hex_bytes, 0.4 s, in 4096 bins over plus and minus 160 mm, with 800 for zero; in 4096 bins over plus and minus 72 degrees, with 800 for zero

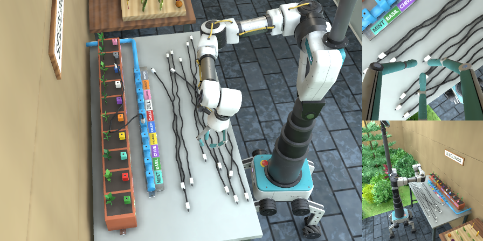R 104 1353 964, -21 97 9, 85 14 51, 27, tips 0 -20 200, 17 9 200, -17 10 200. Base. Camera 2294, 0 78 62, 100 0 0

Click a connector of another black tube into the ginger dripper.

55A9CC81673174D98ED85800800800800800800800800800800800800
